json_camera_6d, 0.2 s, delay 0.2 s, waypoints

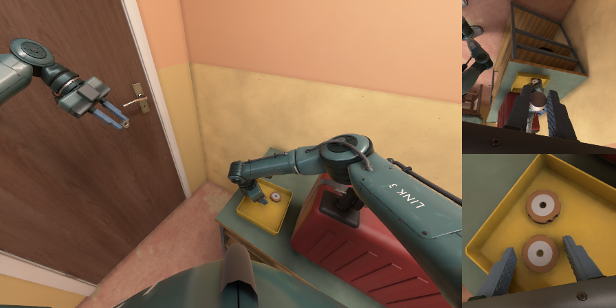R 129 175 659, 51 54 67, 28 63 -72, 62. L -341 -97 476, 56 59 58, 32 -80 51, 21. Base. Head 2 41. Camera 591, 0 -76 -65
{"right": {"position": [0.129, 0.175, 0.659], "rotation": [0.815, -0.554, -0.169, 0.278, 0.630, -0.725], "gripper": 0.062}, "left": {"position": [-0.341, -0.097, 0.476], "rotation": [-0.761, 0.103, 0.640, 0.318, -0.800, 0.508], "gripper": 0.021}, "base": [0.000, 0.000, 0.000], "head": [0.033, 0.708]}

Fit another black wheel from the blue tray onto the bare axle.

{"right": {"position": [0.129, 0.157, 0.642], "rotation": [0.815, -0.554, -0.169, 0.278, 0.630, -0.725], "gripper": 0.062}, "left": {"position": [-0.340, -0.097, 0.476], "rotation": [-0.761, 0.090, 0.642, 0.330, -0.799, 0.503], "gripper": 0.000}, "base": [0.000, 0.000, 0.000], "head": [0.034, 0.704]}
